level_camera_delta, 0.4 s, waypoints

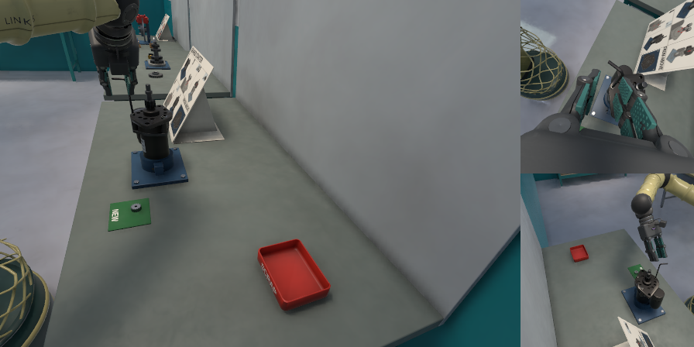R -316 192 653, -33 75 57, 87 1 48, 34. Base. Camera 464, 5 53 84, 100 -9 0

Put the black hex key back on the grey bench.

R505533502524544508500 B500500500
